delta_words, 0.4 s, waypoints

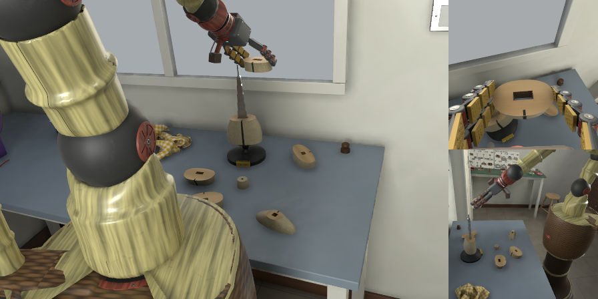R 55 339 1126, 45 69 56, 79 -2 -61, 85. Base. Camera 692, -5 48 88, 99 11 0

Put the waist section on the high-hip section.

R left 39 up 14 away 51 ccw 17 close 21 B500500500
